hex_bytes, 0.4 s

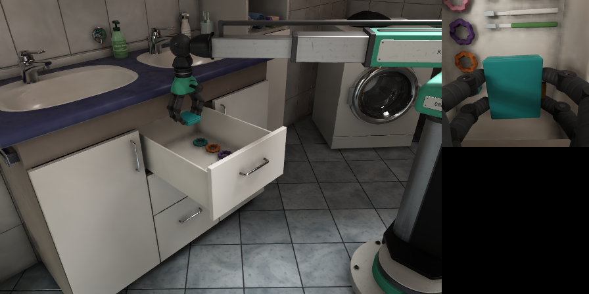R -133 483 1081, 0 100 0, -71 0 -70, 55, tips 18 -37 146, 18 34 146, -18 35 146, -18 -36 146. Camera 688, -1 49 87, 100 3 0

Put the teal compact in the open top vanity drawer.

7FF8029FE800800800AE4800800800800800800800800800800800800
